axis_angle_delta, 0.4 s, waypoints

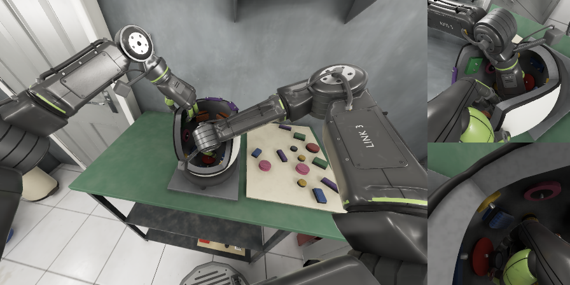R 500 -113 71, 10 -46 -88, 93 36 -9, 12, tips 15 28 124, 15 68 125, 7 43 66, -9 40 59, -21 40 54. L 533 -20 248, 42 1 -91, 46 86 23, 26, tips 12 -20 123, 22 -61 125, 3 -61 125, -10 -43 56, -22 -41 51. Base. Camera 105 -19 510, 71 -18 -68, -24 -97 0

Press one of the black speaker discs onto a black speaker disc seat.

right position: -0.1 0.5 1.0; gripper: 0.0; thumb: 0.1 0.9 -0.2; index: 0.2 -1.1 -0.2; middle: 0.0 0.1 -0.3; ring: -0.1 0.1 -0.2; little: 0.0 0.1 -0.2
left position: -0.1 -0.2 -0.3; rotation: 0.54 -0.24 -0.81 0.6; gripper: 1.1; thumb: 0.8 -5.6 -3.1; index: -0.2 2.4 -1.1; middle: 0.2 2.1 -1.2; ring: 0.0 0.1 0.0; little: 0.1 0.1 0.1
base: 0.0 0.0 0.0
